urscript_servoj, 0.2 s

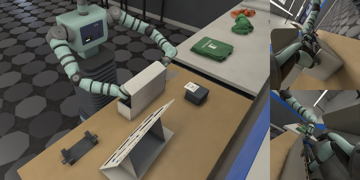R joints 56 22 -46 57 -68 54 94, 557 42 901, -5 64 -77, 29 74 60, 81, tips 15 -19 98, 18 97 99, 3 98 101. L joints 53 48 -45 67 -79 75 73, 551 177 895, 11 -34 -94, 0 94 -34, 4, tips 12 -31 104, 15 -48 105, 5 -48 105. Torso joints 270. Base. Camera 1113 -639 1705, -50 52 -69, 73 69 -1
servoj([0.9773, 0.3921, -0.8090, 0.9955, -1.1846, 0.9474, 1.6480]) # right
rq_move(0) # right
set_thumb([0.015, -0.019, 0.098]) # right
set_index([0.018, 0.097, 0.099]) # right
set_middle([0.003, 0.098, 0.101]) # right
servoj([0.9175, 0.8352, -0.7939, 1.1705, -1.3856, 1.3034, 1.2815]) # left
rq_move(241) # left
set_thumb([0.012, -0.031, 0.104]) # left
set_index([0.015, -0.048, 0.105]) # left
set_middle([0.005, -0.048, 0.105]) # left
set_torso([0.270])
set_base([0.000, 0.000, 0.0000])

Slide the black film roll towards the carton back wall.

servoj([0.9937, 0.3748, -0.8034, 0.9459, -1.1770, 0.9705, 1.6117]) # right
set_thumb([0.010, -0.018, 0.098]) # right
servoj([0.9162, 0.8302, -0.7943, 1.1614, -1.3841, 1.3043, 1.2749]) # left
rq_move(255) # left
set_thumb([0.017, -0.056, 0.093]) # left
set_index([0.017, -0.028, 0.096]) # left
set_middle([0.004, -0.038, 0.100]) # left
set_base([0.000, 0.000, -0.0001])
